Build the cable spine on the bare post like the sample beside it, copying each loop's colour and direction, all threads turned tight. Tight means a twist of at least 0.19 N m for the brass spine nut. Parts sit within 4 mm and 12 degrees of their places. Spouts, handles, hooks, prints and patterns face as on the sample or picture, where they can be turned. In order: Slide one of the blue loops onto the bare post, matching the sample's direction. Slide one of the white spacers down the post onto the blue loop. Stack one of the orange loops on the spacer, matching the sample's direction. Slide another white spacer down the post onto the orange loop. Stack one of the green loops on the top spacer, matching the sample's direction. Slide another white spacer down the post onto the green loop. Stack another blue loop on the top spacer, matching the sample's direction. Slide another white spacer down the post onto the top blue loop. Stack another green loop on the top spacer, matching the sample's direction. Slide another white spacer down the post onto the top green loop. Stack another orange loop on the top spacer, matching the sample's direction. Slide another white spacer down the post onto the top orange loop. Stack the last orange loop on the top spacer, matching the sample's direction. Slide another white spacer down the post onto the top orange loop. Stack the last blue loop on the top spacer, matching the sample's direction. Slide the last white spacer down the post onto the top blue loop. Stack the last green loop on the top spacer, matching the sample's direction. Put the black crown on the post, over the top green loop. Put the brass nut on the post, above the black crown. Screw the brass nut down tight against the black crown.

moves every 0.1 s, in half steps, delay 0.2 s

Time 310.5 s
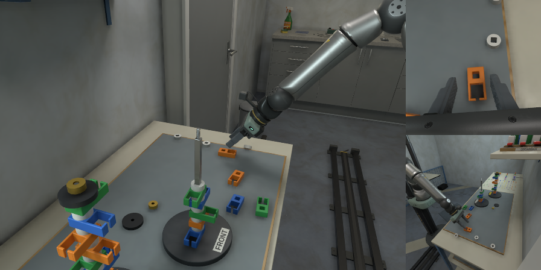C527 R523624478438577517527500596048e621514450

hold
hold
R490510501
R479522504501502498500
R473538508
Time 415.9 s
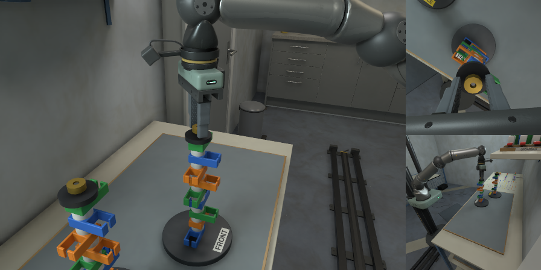C527 R497565382500600500453500588035e585522397

R500500500500392500500e496508511
R500500500500392500500
R500500500500392500500
R500500500500392500500
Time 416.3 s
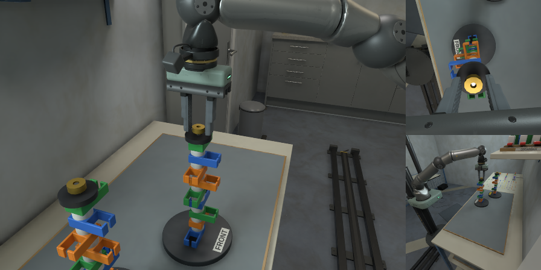C527 R497565382500600500404500527035e584523399

R500500500500392500500
R500500500499392502500
R500500500499392502500
R500500500500392500500e495512509
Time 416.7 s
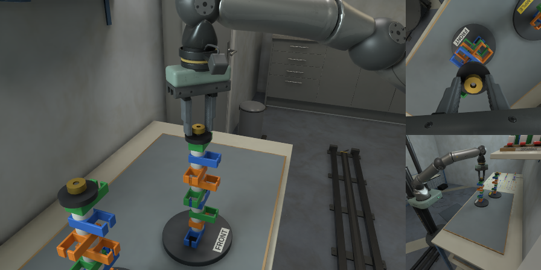C527 R497565382501600500415500447035e583525400

R500500500500400500500
R500500500500438500500
R500500500500478500500
hold
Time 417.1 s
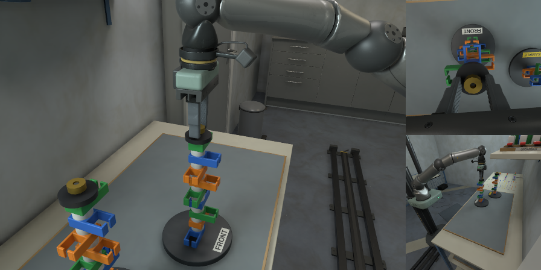C527 R497565382500600500478500402035e583526402

R500500500
hold
hold
R500500500500500500465
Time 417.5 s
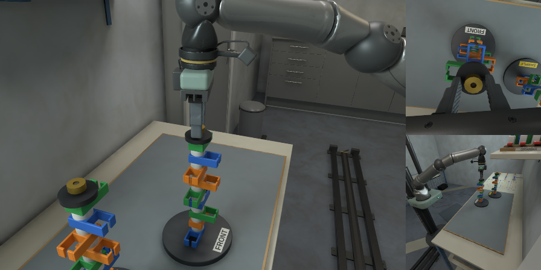C527 R497565382500600500488500401035e583526402

R500500500
hold
hold
R500500500500524500500
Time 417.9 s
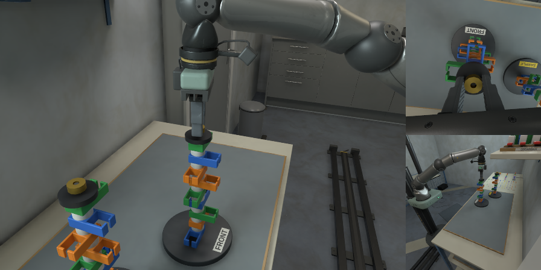C527 R497565382500600500488500401025e583526402

R500500500500568500500
R500500500500598500500
R500500500500606500500
R500500500500608500500
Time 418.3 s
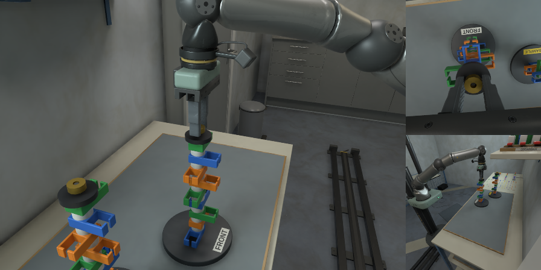C527 R497565382500600500456500410025e583526402

R500500500500608500500
R500500500500608500500
R500500500500608500500
R500500500500608500500e498500495
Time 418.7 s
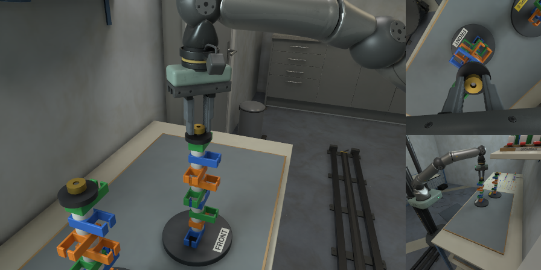C527 R497565382500600499404500471025e584524400

R500500500501608498500
R500500500500608500500
R500500500500608500500
R500500500500608500500
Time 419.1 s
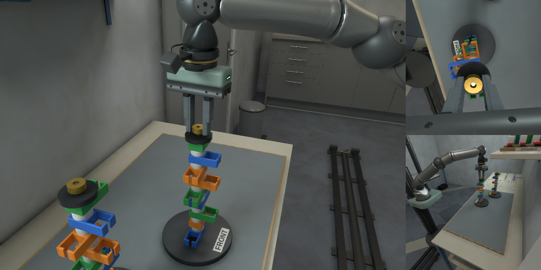C527 R497565382500600500414500551025e584524398

R500500500500608500500
R500500500500608500500
R500500500500608500500
R500500500500608500500
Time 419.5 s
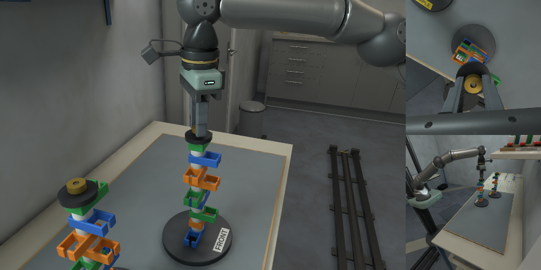C527 R497565382500600500478500598025e585522396

R500500500500608500500e499498497
R500500500500608500500
R500500500500608500500
R500500500500608500500
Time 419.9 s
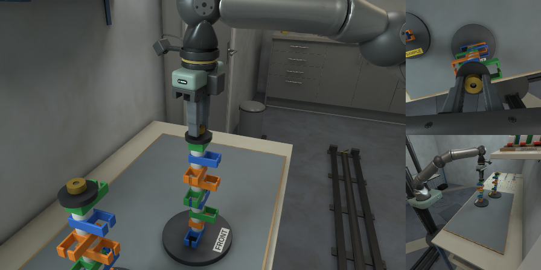C527 R497565382500600500557500582025e585521395

R500500500500608500500
R500500500500608500500
R500500500500608500500
R500500500500608500500
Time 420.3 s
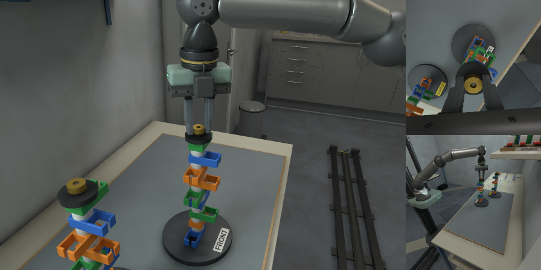C527 R497565382500600500599500514025e586521393

R500500500500608500500
R500500500500608500500
R500500500500608500500
R500500500500584500500
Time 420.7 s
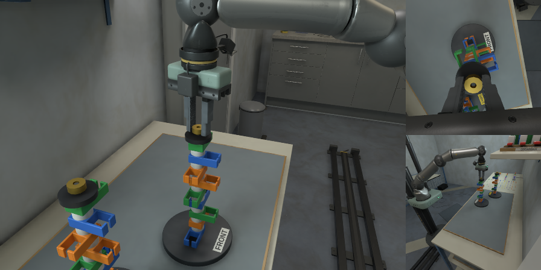C527 R497565382500600500578500437025e586520390

R500500500500540500500
R500500500500510500500
hold
hold
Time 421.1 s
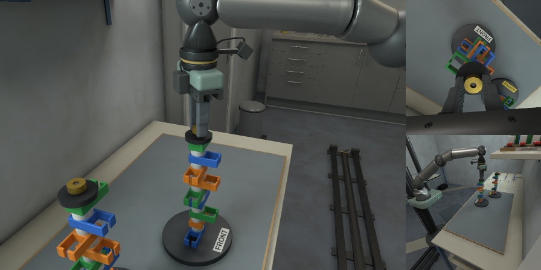C527 R497565382500600500539500408025e586520388

R500500500500500500510
hold
hold
hold
R500500500500474500500
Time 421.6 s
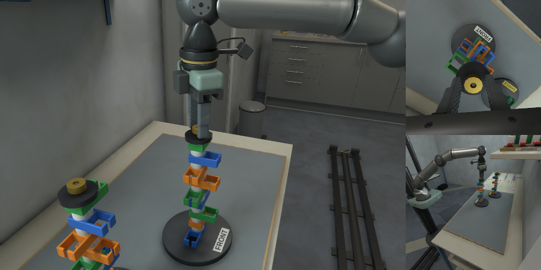C527 R497565382500600500539500408035e586520388

R500500500500432500500
R500500500500402500500
R500500500500392500500e497502517
R500500500500392500500
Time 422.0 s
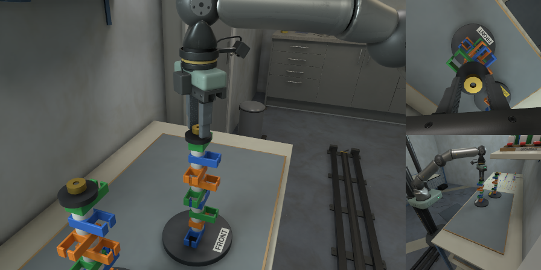C527 R497565382500600500560500420035e586520389

R500500500500392500500
R500500500500392500500
R500500500500392500500
R500500500500394500500
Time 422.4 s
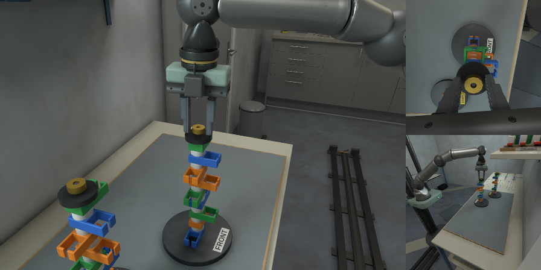C527 R497565382500600500599500489035e586520392

R500500500500394500500
R500500500500392500500
R500500500500392500500
R500500500500392500500
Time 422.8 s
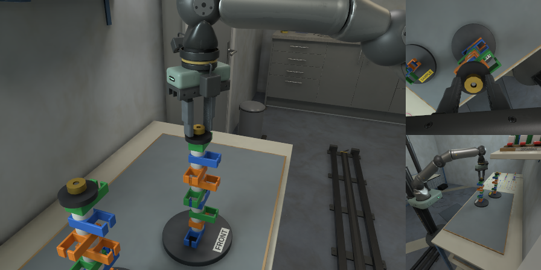C527 R497565382500600500576500565035e586521394

R500500500500392500500
R500500500500392500500
R500500500500392500500e495508513
R500500500500392500500
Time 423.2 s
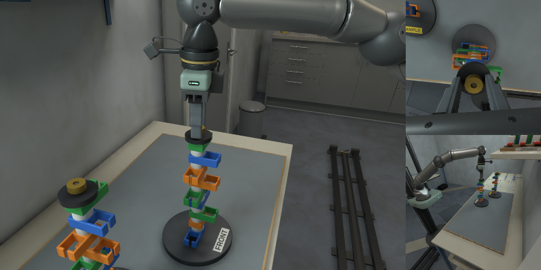C527 R497565382500600500504500600035e585521396

R500500500500392500500
R500500500502392501500
R500500500500392500500
R500500500500392500500
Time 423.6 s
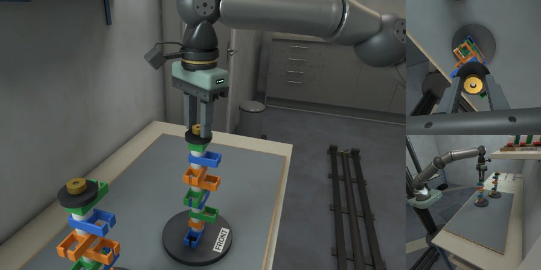C527 R497565382500600500429500570035e585523398

R500500500500392500500
R500502500500392500500
R500502500500392500500
R500500500500392500500e496510511
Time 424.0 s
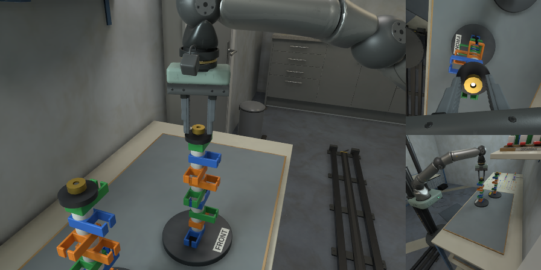C527 R497565382500600500400500496035e584524399

R500498500500392500500
R500500500500394500500
R500500500499392502500
R500500500500416500500
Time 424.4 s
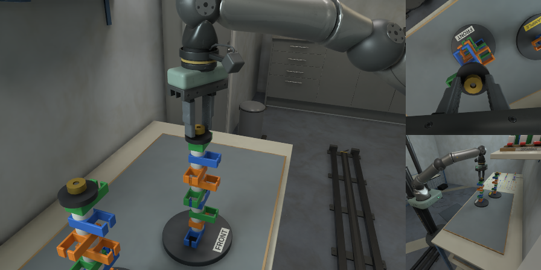C527 R497565382501600500435500424035e583526401

R500500500500460500500
hold
hold
hold
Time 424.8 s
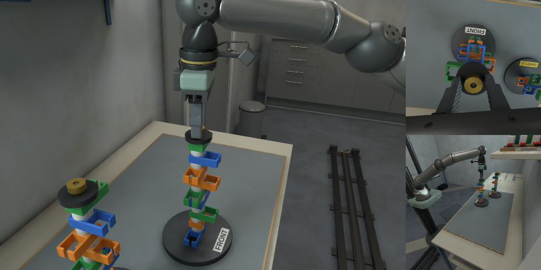C527 R497565382500600500488500401035e583526402

R498500499500500500465
R500500500
hold
hold
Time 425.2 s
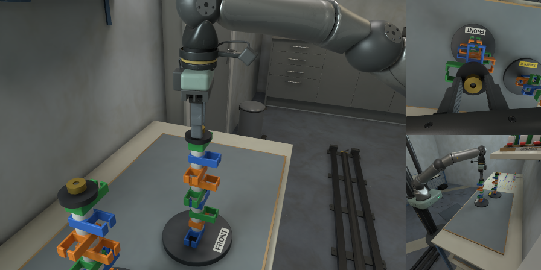C527 R497565382500600500488500401023e583526402

R500500500500524500500
R500500500500568500500
R500500500500598500500
R500500500500608500500
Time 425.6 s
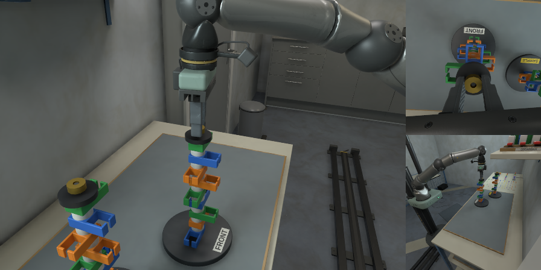C527 R497565382500600500474500403023e583526402

R500500500500608500500
R500500500500608500500e501498498
R500500500500608500500
R500500500500608500500
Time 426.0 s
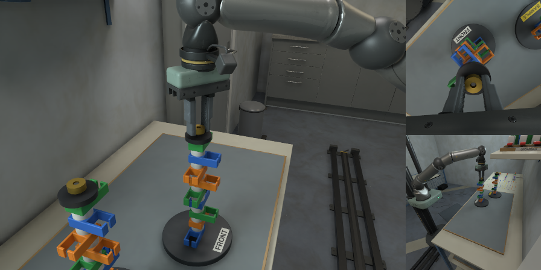C527 R497565382500600500412500452023e584524400

R500500500500608500500
R500500500500608500500
R500500500500608500500
R500500500500608500500
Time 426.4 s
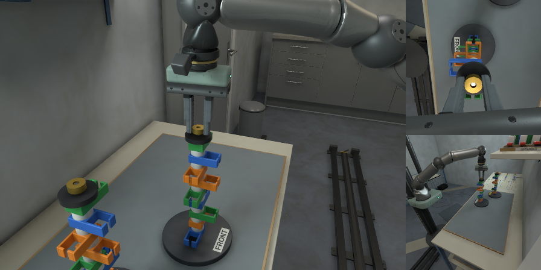C527 R497565382500600500405500532023e584523399

R500500500500610500500
R500500500500610500500
R500500500500608500500
R500500500500608500500e498500495
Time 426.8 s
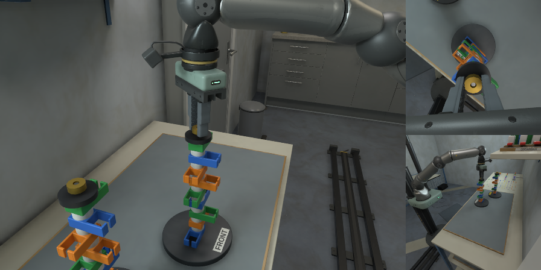C527 R497565382500600500460500591023e585522397

R500500500500608500500
R500500500500608500500
R500500500500608500500
R500500500500608500500
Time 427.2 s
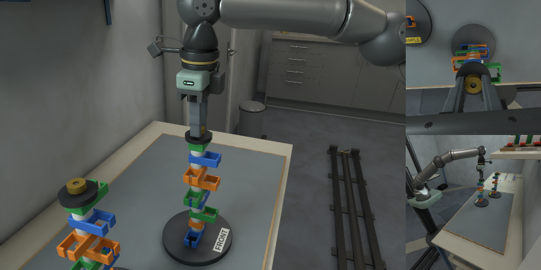C527 R497565382500600500539500592023e585521395

R500500500500608500500
R500500500500608500500
R500500500500608500500
R500500500500608500500
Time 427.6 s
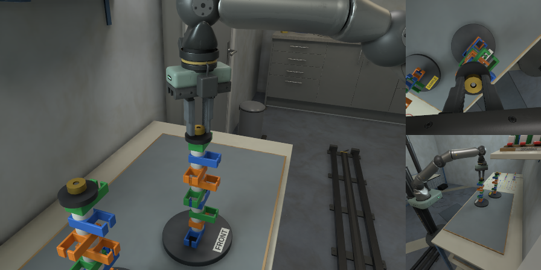C527 R497565382500600500594500533023e586521393

R500500500500608500500
R500500500500608500500
R500500500500608500500e501498498
R500500500500608500500
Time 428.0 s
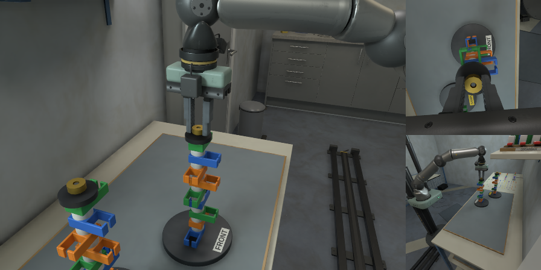C527 R497565382500600500589500454023e586520390

R500500500500584500500
R500500500500540500500
hold
hold
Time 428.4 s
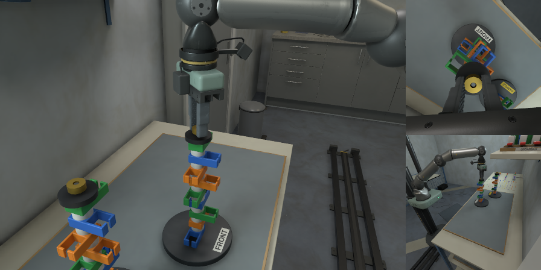C527 R497565382500600500540500408023e586520389

R500500500500500500512
hold
hold
hold
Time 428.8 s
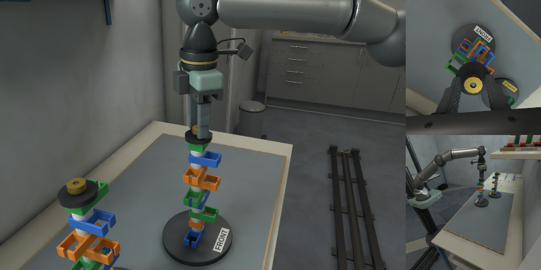C527 R497565382500600500538500408035e586520389

R500500500500492500500
R500500500500454500500
R500502500500414500500
R500502500500396500500
R500500500500392500500
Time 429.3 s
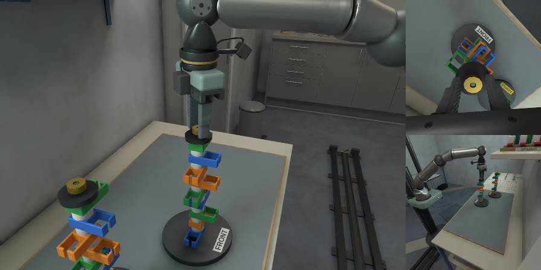C527 R497565382500600500552500414035e586520389

R500498500500392500500
R500500500500392500500
R500500500500392500500
R500500500500392500500
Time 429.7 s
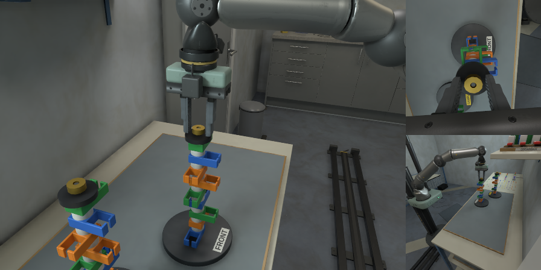C527 R497566382500600500598500478035e586520391

R500500500500392500500
R500500500500392500500
R500500500500392500500e497506517
R500500500500392500500
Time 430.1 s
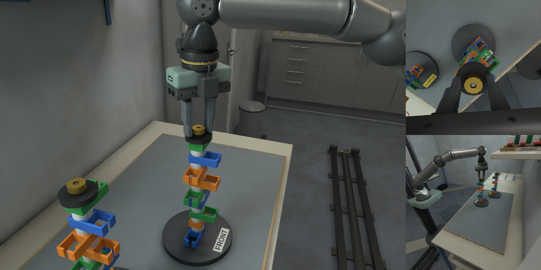C527 R497566382500600500582500557035e586521393

R500500500500392500500
R500500500500392500500
R500500500500392500500
R500500500500392500500
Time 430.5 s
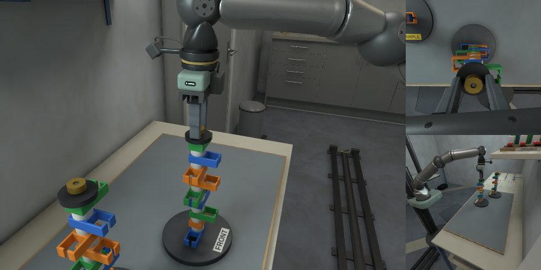C527 R497566382500600500514500599035e585521396

R500500500500392500500
R500500500500392500500
R500500500500392500500
R500500500500392500500
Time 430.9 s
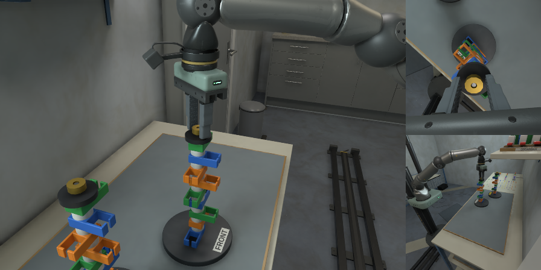C527 R497566382500600500437500578035e585523398

R500500500502392501500
R500500500500392500500
R500500500500392500500e495510513
R499502502500392500500
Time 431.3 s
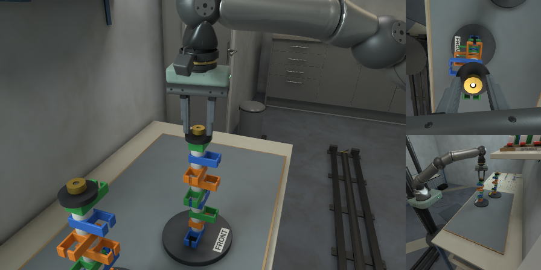C527 R497566382500600500400500507035e584523399

R500500500500392500500
R501500498500392500500
R500500500500392500500
R500500500500400500500
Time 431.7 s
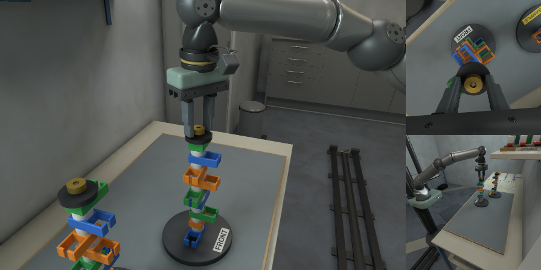C527 R497566382500600500427500431035e583525401

R500500500500438500500
R500500500500478500500
hold
hold
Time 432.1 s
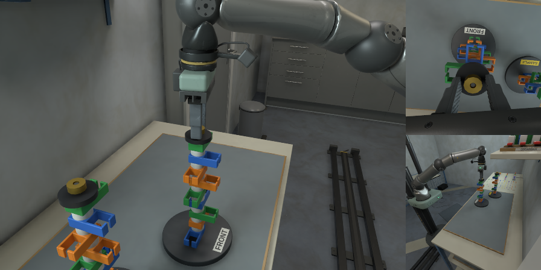C527 R497566382500600500486500401035e583526402

R500500500500502500465
hold
hold
hold
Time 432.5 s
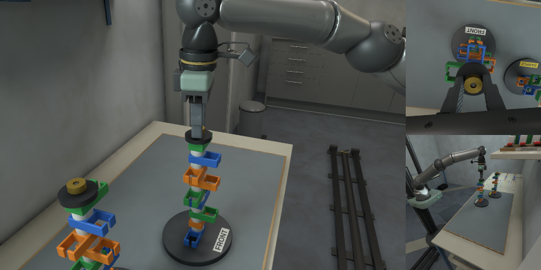C527 R497566382500600500487500401025e583526402

R500500500500506500500
R500500500500542500500
R500500500500582500500
R500500500500598500500
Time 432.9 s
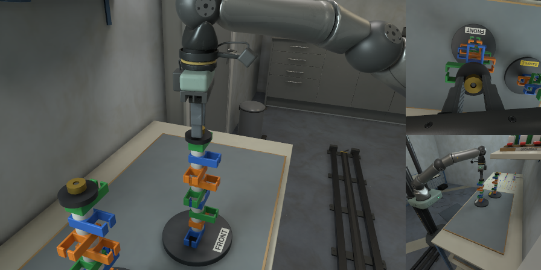C527 R497566382500600500481500402025e583526402

R500500500500602500500
R500500500500602500500e503496499
R500500500500602500500
R500500500500602500500
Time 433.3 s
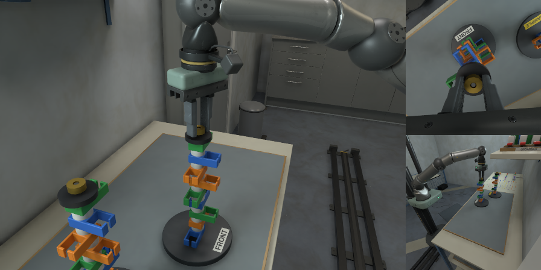C527 R497566382500600500420500440025e583525401

R500500500500602500500
R500500500500602500500
R500500500500602500500
R500500500500602500500
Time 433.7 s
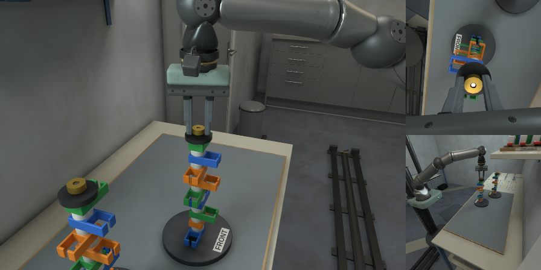C527 R497566382500600499401500513025e584524400

R500500500500602500500
R500500500501602498500e499502493
R500500500501602498500
R500500500500602500500
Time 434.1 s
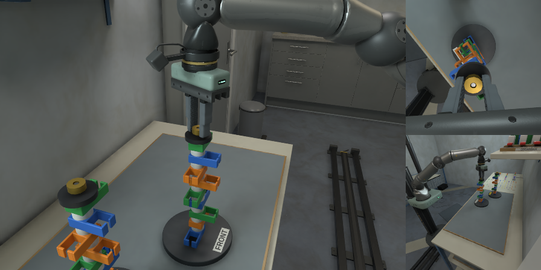C527 R497566382500600500439500579025e585522398

R500500500500602500500
R500500500500602500500
R500500500500602500500
R500500500500602500500
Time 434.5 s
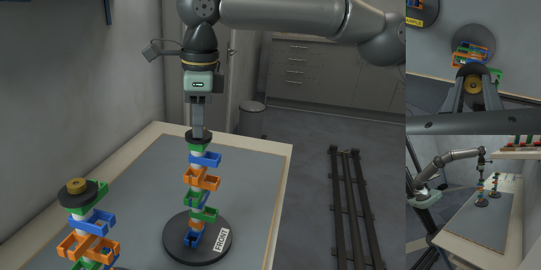C527 R497566382500600500512500599025e585522396

R500500500500602500500
R500500500500600500500
R500500500500600500500e500500496
R500500500500602500500
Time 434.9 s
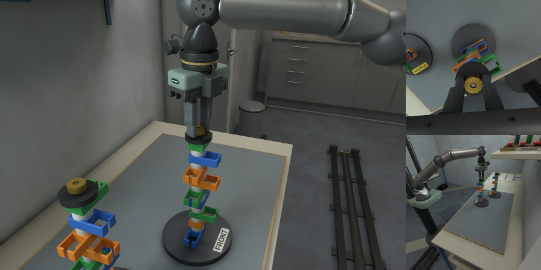C527 R497566382500600500578500563025e586521394

R500500500500596500500
R500500500500560500500
hold
hold
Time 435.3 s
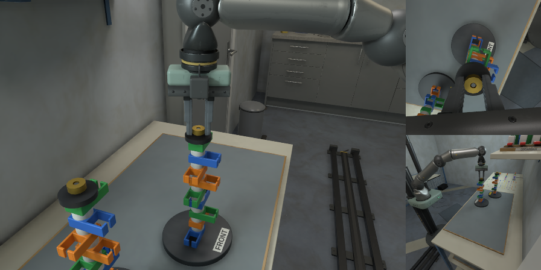C527 R497566382500600500600500497025e586520392

hold
R500500500500514500500
R500500500500528500500
R500500500500532500500
